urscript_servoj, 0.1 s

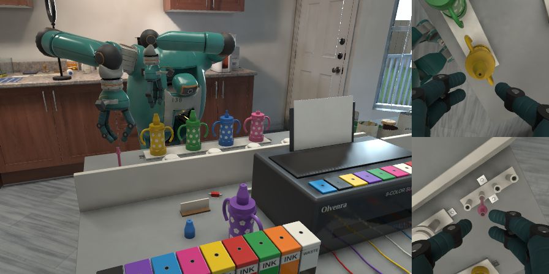R joints 93 91 -83 96 -77 82 -21, 459 -419 188, 0 0 -100, -70 -72 -1, 20, tips 0 -19 145, 12 18 146, -12 17 146. L joints 117 2 -67 86 -81 94 64, 257 -203 228, 0 1 -100, 71 -70 -1, 35, tips 0 27 145, 12 -26 147, -12 -26 147. Torso joints 470. Base. Camera 1288 -659 491, -78 53 -35, 56 83 0
servoj([1.6263, 1.5796, -1.4449, 1.6840, -1.3437, 1.4344, -0.3591]) # right
rq_move(215) # right
set_thumb([0.000, -0.019, 0.145]) # right
set_index([0.012, 0.018, 0.146]) # right
set_middle([-0.012, 0.017, 0.146]) # right
servoj([2.0347, 0.0351, -1.1733, 1.4936, -1.4167, 1.6371, 1.1175]) # left
rq_move(184) # left
set_thumb([0.000, 0.027, 0.145]) # left
set_index([0.012, -0.026, 0.147]) # left
set_middle([-0.012, -0.026, 0.147]) # left
set_torso([0.470])
set_base([0.000, 0.000, 0.0000])

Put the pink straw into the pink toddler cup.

servoj([1.6116, 1.5837, -1.4481, 1.6933, -1.3493, 1.4172, -0.3581]) # right
set_middle([-0.012, 0.018, 0.147]) # right
servoj([2.0347, 0.0346, -1.1733, 1.4927, -1.4167, 1.6372, 1.1173]) # left
rq_move(183) # left
set_thumb([0.000, 0.026, 0.145]) # left
set_base([0.000, 0.000, 0.0001])
